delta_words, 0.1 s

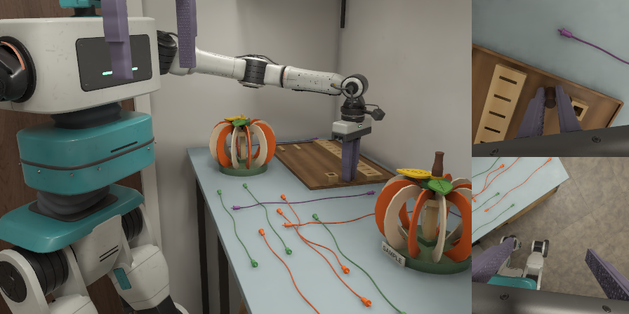R -106 55 591, 0 100 0, -48 0 -88, 128. L 319 438 1174, 0 100 0, -74 0 -68, 19. Base. Camera 459, -1 30 95, 100 2 0

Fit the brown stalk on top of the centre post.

L up 10 away 1 tipaway 0 close 18 B500500500
